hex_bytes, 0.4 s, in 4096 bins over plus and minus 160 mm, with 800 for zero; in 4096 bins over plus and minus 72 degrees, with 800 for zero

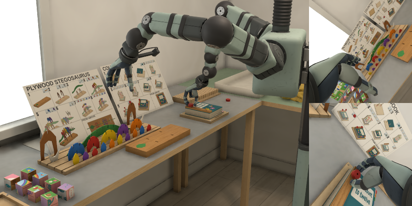R 186 620 2001, 2 100 -1, -77 2 64, 33, tips 13 16 105, 20 62 105, 6 62 105, -8 34 55. L -113 369 1391, 0 100 -1, 68 -1 -73, 81, tips 13 10 103, 18 -89 104, 3 -89 105, -11 -90 102. Base. Camera 694, 0 30 96, 100 0 0

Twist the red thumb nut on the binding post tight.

8018137F97F68073249548008008008008008008008008008008008008097FD7FC800800800000800800800800800800800800800800800800800800800
